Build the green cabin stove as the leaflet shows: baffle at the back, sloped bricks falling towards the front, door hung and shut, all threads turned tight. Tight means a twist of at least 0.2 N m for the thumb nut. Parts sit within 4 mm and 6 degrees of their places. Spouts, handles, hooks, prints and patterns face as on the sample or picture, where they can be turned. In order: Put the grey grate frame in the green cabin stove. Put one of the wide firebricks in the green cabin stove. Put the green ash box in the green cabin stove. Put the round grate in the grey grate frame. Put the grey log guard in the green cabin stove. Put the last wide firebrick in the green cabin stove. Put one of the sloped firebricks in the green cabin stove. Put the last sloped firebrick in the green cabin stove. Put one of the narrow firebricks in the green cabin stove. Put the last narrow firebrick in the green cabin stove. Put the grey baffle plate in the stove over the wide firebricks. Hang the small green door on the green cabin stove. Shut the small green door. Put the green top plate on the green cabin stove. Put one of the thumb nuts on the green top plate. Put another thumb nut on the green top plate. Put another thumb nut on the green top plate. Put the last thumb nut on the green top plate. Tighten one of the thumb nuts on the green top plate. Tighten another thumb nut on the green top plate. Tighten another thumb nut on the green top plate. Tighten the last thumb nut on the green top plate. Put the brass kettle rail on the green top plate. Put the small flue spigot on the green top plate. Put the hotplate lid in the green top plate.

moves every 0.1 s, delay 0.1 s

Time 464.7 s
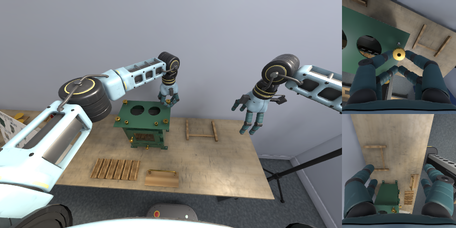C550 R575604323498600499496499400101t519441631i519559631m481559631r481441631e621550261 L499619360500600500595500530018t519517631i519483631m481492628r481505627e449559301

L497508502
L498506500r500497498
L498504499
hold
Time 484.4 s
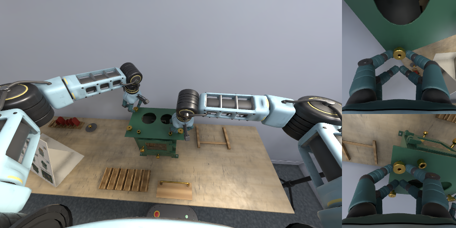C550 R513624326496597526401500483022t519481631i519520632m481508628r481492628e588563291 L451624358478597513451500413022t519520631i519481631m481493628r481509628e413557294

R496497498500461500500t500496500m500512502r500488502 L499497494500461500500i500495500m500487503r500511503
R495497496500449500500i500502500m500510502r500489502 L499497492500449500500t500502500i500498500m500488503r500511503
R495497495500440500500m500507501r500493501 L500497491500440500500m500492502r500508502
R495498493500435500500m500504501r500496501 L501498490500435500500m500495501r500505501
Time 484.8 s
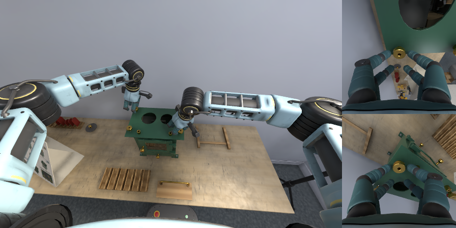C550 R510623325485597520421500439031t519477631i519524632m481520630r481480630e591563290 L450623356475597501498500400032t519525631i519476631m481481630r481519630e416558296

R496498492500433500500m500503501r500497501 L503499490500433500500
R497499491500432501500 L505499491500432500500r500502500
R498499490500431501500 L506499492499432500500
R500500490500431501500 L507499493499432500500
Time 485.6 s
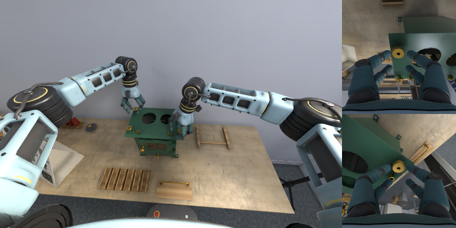C550 R510623319481597483565499424031t519477631i519524632m481523631r481477631e588564290 L454623351501597474600500502031t519524631i519477631m481477631r481523631e420562297

R508499495500432501500 L507500502500431500500e482501493
R509500496500432500500 L507499503499432500500
R509500498500432500500 L507499505500432499500
R509499500500431500500e479491506 L505499506500432499500
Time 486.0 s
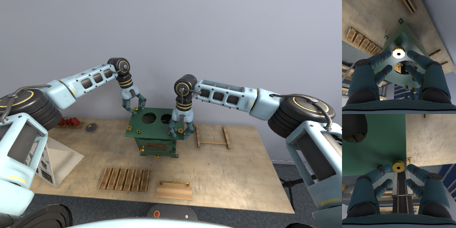C550 R513623318499597474600500495031t519477631i519524632m481523631r481477631e581564293 L457623353519597483567500575031t519524631i519477631m481477631r481524631e414562294

R509499501500431500500 L504499507500431499500
R508499503500431500500 L502499507500431499500
R507500504500432500500 L501499506500431500500
R506499506500432500500 L499499506500432500500
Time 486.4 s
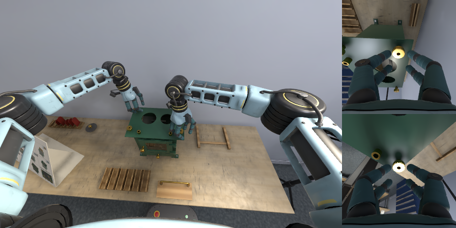C550 R516623319516597480578500562031t519477631i519524632m481523631r481477631e575561295 L459623356526597500501500600031t519524631i519477631m481477631r481524631e406563289

R505500507500432500500 L498498506500432499500
R503500507500431500500 L496499506500432499500
R502500507500431500500 L494500504500431499500
R500500507500432500500 L493501503500431499500e506496505
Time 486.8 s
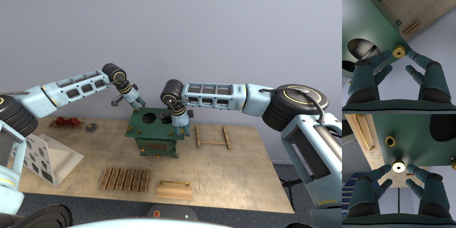C550 R518623322526597500498500600031t519477631i519524632m481523631r481477631e574558295 L457623359516597520421500562031t519524631i519477631m481477631r481524631e403562287

R498501507500432500500 L493500501500431500500e510494508
R496502506500436500500e513493497 L493500500500435500500
R496502504500442500500 L494501498500442500500
R496501502500456500500 L496501497500456500500
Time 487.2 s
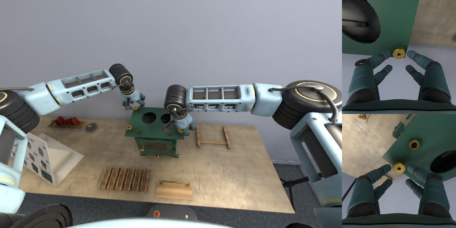C550 R516623326518597519427500569031t519477631i519524632m481523631r481477631e578555294 L454623360497597525401500487031t519524631i519477631m481477631r481524631e405559289

R498500500500475500500 L498501497500474500500
hold
R500499498500497500500
hold
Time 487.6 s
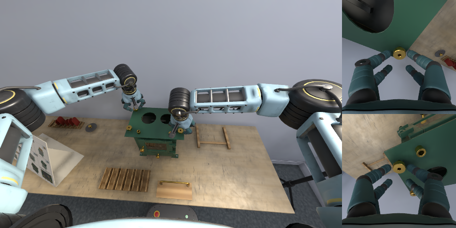C550 R515623326512597523410500544031t519477631i519524632m481523631r481477631e581554294 L452624360489597523410500457031t519524631i519477631m481477631r481524631e407559291

hold
R501500499500501500500t500504500i500494500m500495500r500505500 L501499498500501500500t500495500i500504500m500504500r500496500
R501500499500503500500 L501499499500502500500
R502500499500507500500t500504500i500494500r500505500 L501500499501507500500t500495500i500504500m500504500r500496500
R502500498500514500500t500504500i500495500m500495500r500505500 L502500499501514500500t500495500i500504500m500504500r500496500
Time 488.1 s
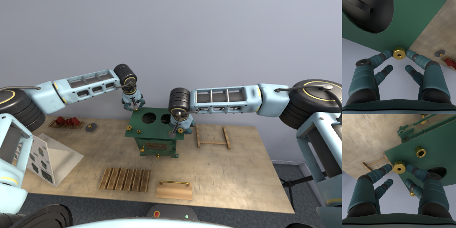C550 R515624326512597523410500544025t519479631i519520632m481520631r481480631e581554294 L452624360490597523409500458026t519521631i519479631m481479631r481521631e407559291

R504500497500526500500t500502500i500495498m500497499r500504499 L504500499500526500500t500499500i500504500m500504500r500496500
R505500496500539500500t500509497i500482493m500485494r500516494 L506499500500539500500t500497499i500504499m500504499r500497499
R506500494500552500500t500517492i500471485m500475487r500526486 L507499500500552500500t500489495i500515494m500514494r500486494
R506499493500561500500t500518491i500470484m500475486r500525486 L509499499501561500500t500482492i500525488m500524488r500476488
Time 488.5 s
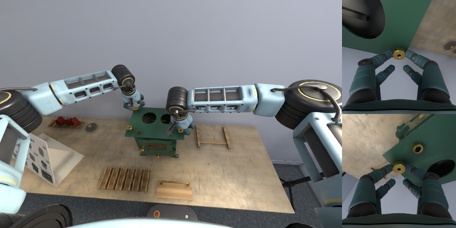C550 R516624326517597519425500567019t519482631i519518631m481514630r481486630e579555294 L454624360496597525401500484021t519519631i519481631m481484631r481517631e405560289

R505499491501567500500t500518493i500471486m500484492r500516492 L509499497501567500500t500481491i500527486m500523488r500477488
R503499490501569500500t500516494i500472487m500486494r500513494 L509498495501569500500t500481492i500528486m500515492r500484492
R501499490501569500500m500487494 L508498493501570500500t500482493i500526488m500513494r500487494
R500499490500569500500t500516494i500474488 L507498492501570500500t500483493m500512494
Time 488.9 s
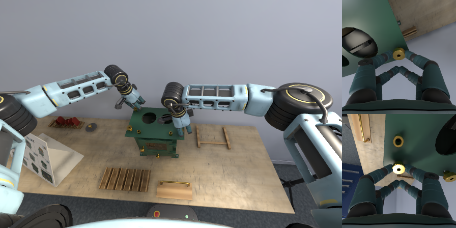C550 R518624323526597502492500600017t519483630i519517631m481506627r481495627e575558295 L457624359515597521417501556017t519516630i519483630m481495626r481506626e403561287

R498499490500570500500t500515494i500476489m500489494r500511494 L506498491501570500500r500488494
R496499491500570500500t500513495i500479491m500491496r500509495 L504499490500570500500t500484494i500524489m500511494r500489494
R495499493500570500500t500512496i500480492m500493497r500507497 L502498489500570500500t500486495i500523490m500510495r500491495
R494499494500570500500i500481492m500494497r500506497 L500498489501570500500i500522491m500509496r500492496
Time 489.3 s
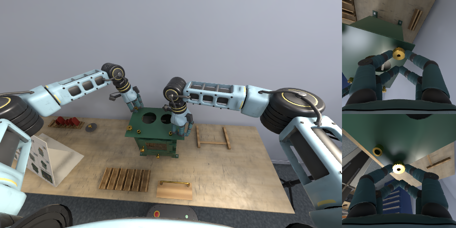C550 R516624319519597482568500573017t519483630i519517631m481506627r481495627e575561295 L459624356526597503486501599018t519516630i519482630m481495627r481506626e405563289

R493499496500570500500t500511496m500494497 L498499490501570500500t500487495i500521491m500508496
R492499497500570500500t500511496i500483493m500495497r500505497 L497499491501570500500i500520492m500507497r500493497
R492499500500569500500t500510497i500484494m500496498r500504498 L495499492501570500500t499488496i500519492m500506497r500494497
R493499501500570500500 L494499493500570500500
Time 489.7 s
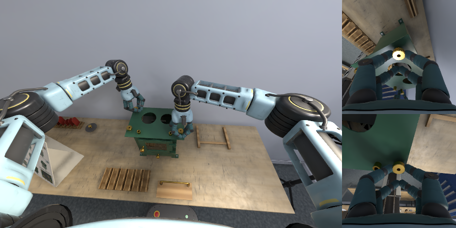C550 R513624318500597474600500498018t519482630i519517631m481506627r481494627e580564293 L458624353520596483563500577018t519517630i519482631m481494627r481506627e413564293

R493499503500570500500 L493499495500571501500i500518493m500505498r500495498
R494499505500570500500 L492499497501571501500t500489496
R496499506500570500500 L492499499501570501500i500517493m500504498r500496498
R497500507500570500500t500509497i500485494m500497499r500503499 L492499500500570500500e510491503
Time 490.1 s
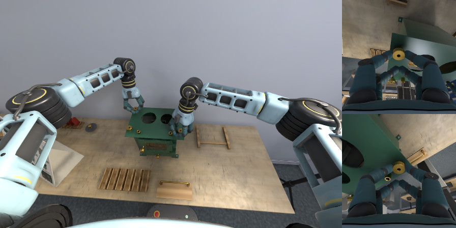C550 R510624319481597483566500425018t519483631i519517631m481506627r481494627e587565291 L454624352502597474600500505018t518517631i519482631m481494627r481506627e420563297

R499500507500570500500t500508497m500498499r500502499 L493499502500570500500t500490497i500516494r500497499
R501499507500570501500 L493499504500570500500
R503499507500570501500i500486495m500498499r500502499 L495499506500570500500m500503499
R504499507500570500500 L496499507500570501500
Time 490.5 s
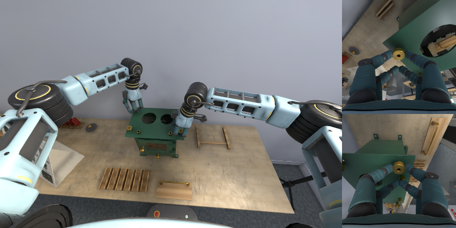C550 R509625323475597503489500401018t518483631i519517631m481507627r481494628e592565289 L451625353482597482571499429018t519517631i519482631m481494627r481507627e422560297

R506500506500570500500i500485495r500503499e493497504 L498499507500570500500t500491497i501515495m500502499r500498499
R507500505501569500500e491498505 L500499507500569500500i501514495m500502499
R508500503501563500500e488499506 L502499507500563500500i501513495m500501499r500499499
R507500501500554500500 L503499505501553500500t500492497
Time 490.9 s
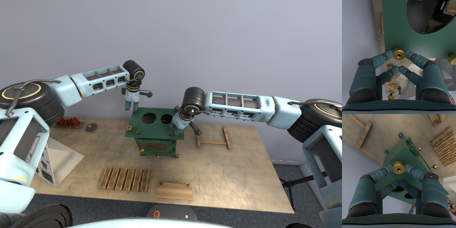C550 R511624326485597521419500441018t518483630i519517632m481507627r481494628e591564289 L450624356475597501495500400019t519517631i519482631m481494627r481507627e417558296

R505500500500535500500 L503499503500535500500m500501500r500499500
R504500499500518500500 Li501513495
Lt500490497i501515495m500503499r500497499
Li501515494m500504498
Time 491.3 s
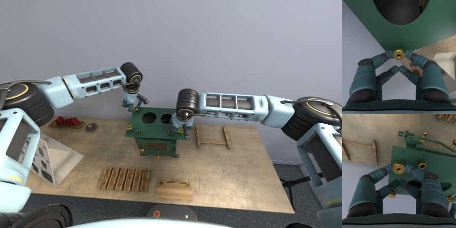C550 R513624327496597525401500485018t518483630i519517632m481507627r481494628e588564291 L451624358478597513450500414019t519517631i519482631m481493627r481507627e413557294

Li501515494m500503498
Li501514495
R501499499500499500500t500504499i500492498m500499500r500501500 Lt500495499i500507498m500501500r500499500
R501499499500498500500t500501500i500501500m500499500r500499500 L501499499501498500500t500500499i500501500m500500501r500501500
R500499498500492500500t500498500i500502500m500502500r500498500 L501498498501493500500t500502500i500498500m500498500r500502500
R499499498500484500500t500496500i500504500m500504500r500496500 L500498497500485500500t500504500i500496500m500496500r500504500
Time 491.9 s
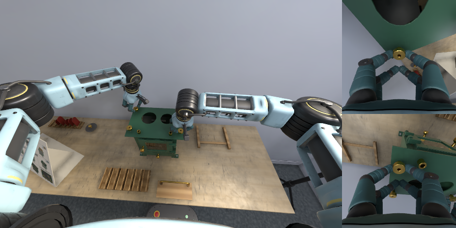C550 R513624326497597525401500487019t518483631i519518632m481507628r481493628e588564291 L451624358478597513448500415019t519518631i519482631m481493627r481507628e413557294

R497498498500473500500t500493500i500506499m500510501r500489501 L499498496500473500500t500506500i500493500m500489501r500510501
R496497497500461500500i500505499m500512502r500488502 L499497494500461500500i500495500m500488503r500511503
R495497496500449500500t500498500i500502499m500511502r500489502 L499497492500449500500t500502500i500498500m500489503r500511503
R495497495500440501500m500508502r500493502 L500497491500440500500m500492502
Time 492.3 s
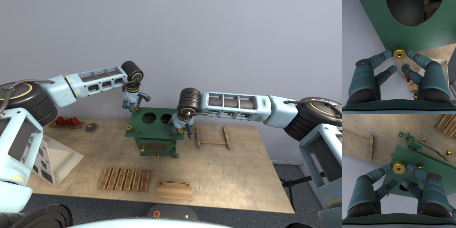C550 R512624326492597524406500466029t518477631i519523632m481513628r481487629e589563290 L450624357476597508467500405029t519523631i519478631m481487628r481513628e415557295

R495497493500435501500r500495502 L501498490500435500500r500505501
R496498492500433501500r500497501e502499499 L503498490500433500500
R497499491500432501500 L505499491500432500500
R499499491500431500500 L506499492500432500500m500499500
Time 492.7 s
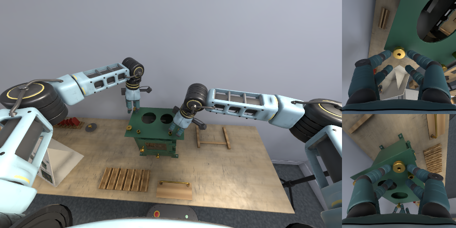C550 R509623324477597510459500409031t518476631i519524631m481522630r481478631e592563289 L450623354478597488546500411031t519524631i519476631m481478631r481522631e420559297

R500499490500431500500 L507500493499432500500
R502499490500431501500 L508499495499432500500
R504499491500431501500 L508499496500432500500
R505500492500431501500 L508499498500432500500e488502495
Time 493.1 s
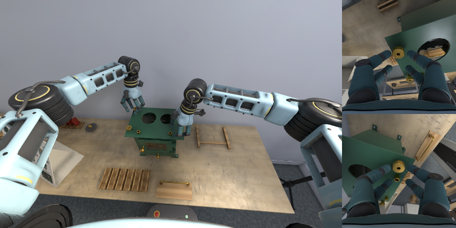C550 R509623320477597490539499408031t518476631i519524631m481523631r481477631e589564290 L453623352494597475596499473031t519524631i519477631m481477631r481523631e421561297

R506500493500431500500 L508499500500432500500
R508499494500432500500 L508499502500431500500
R509499496500432500500 L507499503499431500500
R509499498500432500500 L507499504499431500500
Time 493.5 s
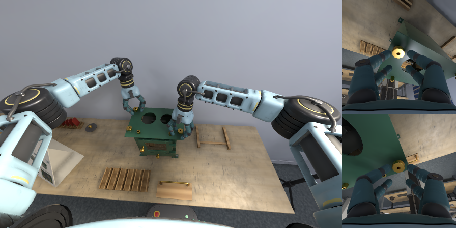C550 R512623318492597475594499466031t518476631i519524631m481523631r481477631e582564292 L456623352513597478586500551031t519524631i519477631m481477631r481523631e416562295

R509499500500431500500 L505499505500432500500
R509499501500431500500 L504499507500432499500
R509500503500431500500 L502499507500432499500
R507500504500432500500 L500499507500431499500
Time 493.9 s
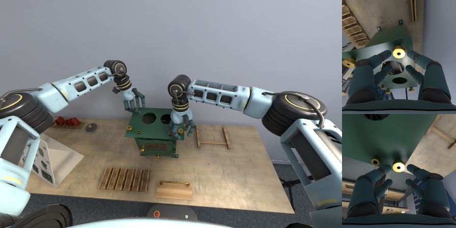C550 R515623318512597477589499545031t518476631i519524631m481523631r481477631e576562294 L459623355525597495521500598031t519524631i519477631m481477631r481523631e408563290

R506500506500432500500 L499499507500431500500e488493492
R505499507500432500500 L498499506500431500500
R503499507500431500500 L496499505500431499500
R501500508500432500500 L495499504500432499500
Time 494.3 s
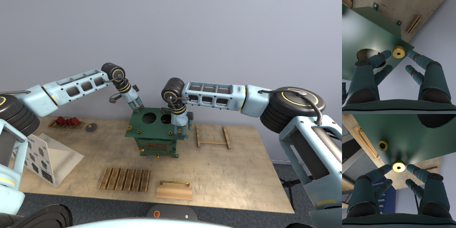C550 R517623321524597490538500593031t518476631i519524631m481523631r481477631e574560295 L458623358522597513452500588031t519524631i519477631m481477631r481523631e403561287

R499501507500432500500 L493500503500432500500
R498501507499432500500 L493501501500432500500
R497501505499435500500 L493501500500435500500
R496502503500442500500 L494501498501441500500
